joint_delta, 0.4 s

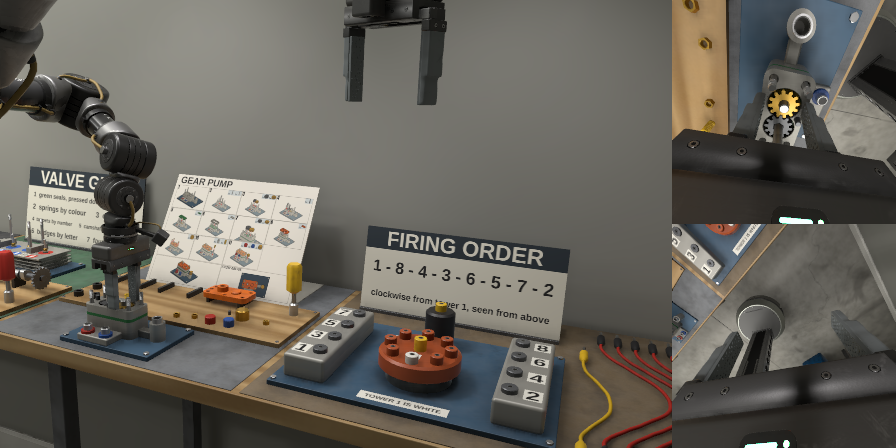R joints -30 147 39 90 -82 46 128, 499 -389 486, 0 0 -100, 0 -100 0, 110. L joints 87 36 -115 122 -68 -17 113, 398 242 71, 0 0 -100, -88 -48 0, 46. Torso joints 866. Camera 36 -891 484, 60 77 -22, 79 -61 3

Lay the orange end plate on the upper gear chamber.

R500500500501500500500500 L518504507516488515513524
